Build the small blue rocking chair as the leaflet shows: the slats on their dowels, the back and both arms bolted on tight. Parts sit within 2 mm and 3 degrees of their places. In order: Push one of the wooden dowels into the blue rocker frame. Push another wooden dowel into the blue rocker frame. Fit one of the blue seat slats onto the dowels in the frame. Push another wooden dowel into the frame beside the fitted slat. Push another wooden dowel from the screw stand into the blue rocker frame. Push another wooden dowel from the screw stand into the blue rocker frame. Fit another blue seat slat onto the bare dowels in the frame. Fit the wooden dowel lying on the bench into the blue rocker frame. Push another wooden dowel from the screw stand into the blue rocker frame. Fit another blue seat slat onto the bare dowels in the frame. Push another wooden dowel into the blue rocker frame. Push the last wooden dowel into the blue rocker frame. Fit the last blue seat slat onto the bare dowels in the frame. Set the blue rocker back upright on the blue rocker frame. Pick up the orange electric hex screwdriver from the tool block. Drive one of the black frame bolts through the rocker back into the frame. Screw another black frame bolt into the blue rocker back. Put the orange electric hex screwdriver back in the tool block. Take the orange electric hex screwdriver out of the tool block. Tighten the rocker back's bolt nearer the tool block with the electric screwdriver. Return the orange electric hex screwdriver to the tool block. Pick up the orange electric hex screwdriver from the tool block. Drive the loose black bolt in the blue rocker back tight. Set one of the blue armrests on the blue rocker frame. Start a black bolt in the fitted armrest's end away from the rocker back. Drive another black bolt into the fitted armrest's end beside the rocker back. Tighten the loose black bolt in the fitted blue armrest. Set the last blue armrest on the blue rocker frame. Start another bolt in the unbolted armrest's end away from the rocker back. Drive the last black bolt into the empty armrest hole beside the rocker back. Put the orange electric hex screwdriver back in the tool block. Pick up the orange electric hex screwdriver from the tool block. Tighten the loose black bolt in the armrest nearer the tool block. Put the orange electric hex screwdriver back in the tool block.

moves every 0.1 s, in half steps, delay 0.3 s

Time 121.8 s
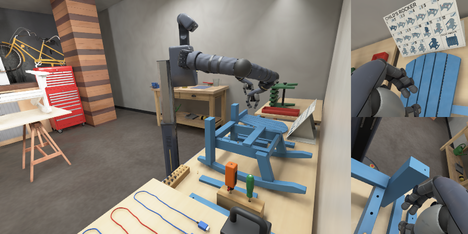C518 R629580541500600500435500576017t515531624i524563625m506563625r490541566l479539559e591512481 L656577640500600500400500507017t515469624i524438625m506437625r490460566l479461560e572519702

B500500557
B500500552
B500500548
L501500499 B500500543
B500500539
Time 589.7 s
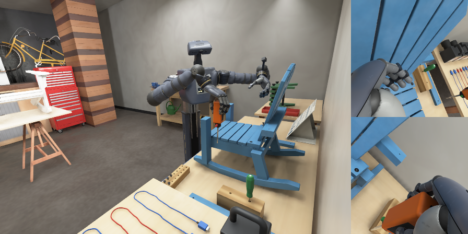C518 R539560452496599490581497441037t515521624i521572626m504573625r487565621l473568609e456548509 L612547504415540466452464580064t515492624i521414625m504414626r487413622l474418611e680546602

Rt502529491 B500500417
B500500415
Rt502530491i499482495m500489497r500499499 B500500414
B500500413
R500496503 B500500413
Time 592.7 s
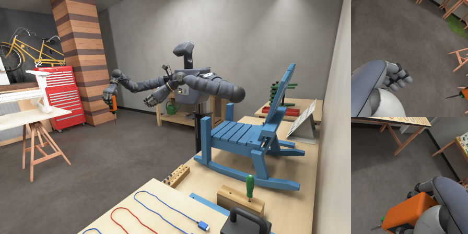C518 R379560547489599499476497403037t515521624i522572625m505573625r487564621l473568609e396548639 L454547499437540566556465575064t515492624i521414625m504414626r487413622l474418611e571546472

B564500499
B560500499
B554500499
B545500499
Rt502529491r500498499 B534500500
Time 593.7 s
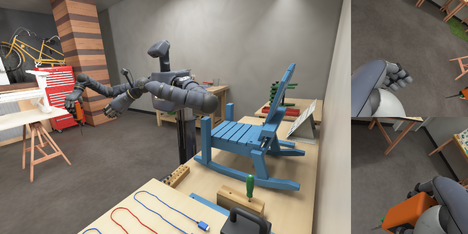C518 R338561513490599500475497403037t515521624i522572626m505573625r487564621l473568609e359548608 L412548464438540567556464574064t515492624i521414625m504414626r487413622l474418611e533546439

R501500493 L501502496 B500500531
B500500539
L503500497 B500500547
B500500554
R504494501 L504498501 B500500560
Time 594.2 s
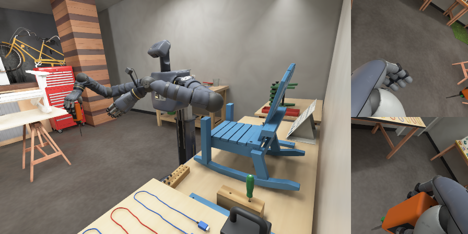C518 R343561502489599499482497402037t515521624i522572626m505573625r487564621l473568609e357548596 L421547460433540562551464578064t515492624i521414625m504414626r487413622l474418611e545546444

L503500500500498500500 B500500566
B500500571
R501498499500498500500 L503500500 B500500576
R503496500 B500500579
B500500582
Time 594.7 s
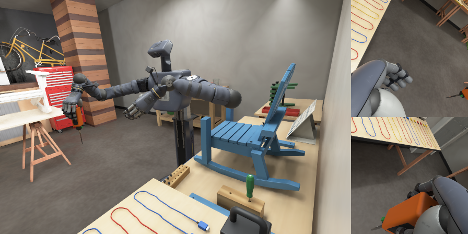C518 R362560472490599496504497400037t515521624i522572626m505573625r487564621l473568609e355548565 L448547447421540546532464588064t515492624i521414625m504414626r487413622l474418611e573546460

B500500584
L501498501 B500500585
B500500584
B500500583
B500500581
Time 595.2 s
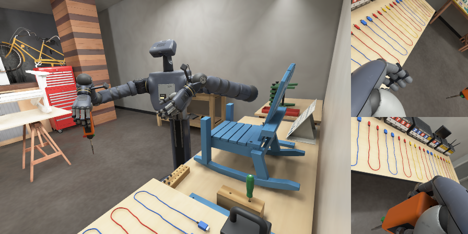C518 R398560438492599494534497406037t515521624i522572626m505573625r487564621l473568609e364548525 L487547440411540520505464593064t515492624i521414625m504414626r487413622l474418611e604546489

B500500579
B500500575
B500500570
B500500564
B500500558
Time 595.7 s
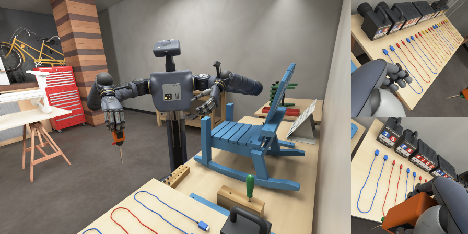C518 R443560417494599491560497420037t515521624i522572626m505573625r487564621l473568609e384548490 L527547445409540493477464591064t515492624i521414625m504414626r487413622l474418611e623546526

B500500551
L497500500 B500500543
R496498501 B500500535
B500500527
B500500519
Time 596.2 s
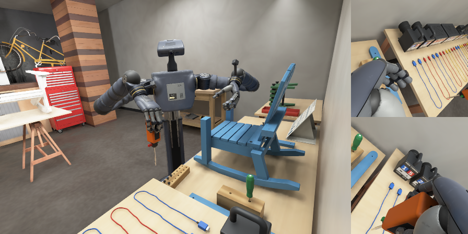C518 R478560410496599490576497435037t515521624i522572626m505573625r487564621l473568609e404548469 L554547456412540473458464583064t515492624i521414625m504414626r487413622l474418611e630546554

L497498500 B500500510
R497498500500502500500
L497500500
hold
R500496503
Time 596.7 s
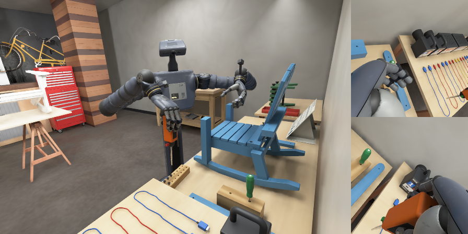C518 R490560410496599490581497441037t515521624i522572626m505573625r487564621l473568609e410548464 L563547461415540467452464580064t515492624i521414625m504414626r487413622l474418611e631546562

hold
hold
hold
hold
R507484501500506500500 L514476506
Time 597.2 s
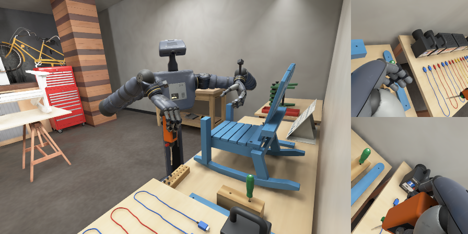C518 R489560410496599490580497440037t515521624i522572626m505573625r487564621l473568609e410548465 L562547461415540467452464580064t515492624i521414625m504414626r487413622l474418611e631546562

R520474503500512500500 L528450511
R541492504499522499500t503528492r501500500 L542428517
R557522503499532499500 L547422518
R564538504501536499500 L541430515
R564540501501538499500 L530448510
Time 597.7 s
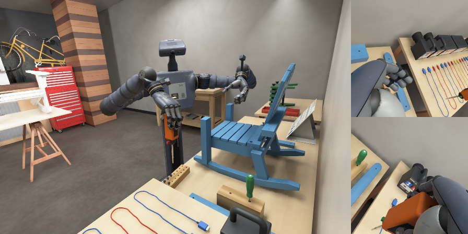C518 R493558410496599490575496433037t515521624i522572626m505573625r487564621l473568609e414546463 L567539462415540466452464580064t515492624i521414625m504414626r487413622l474418611e632543564

R564540501499538499500 L516472504
R564538504499536499500
R564536504500536497500
R562538503500538497500
R562538503499538499500
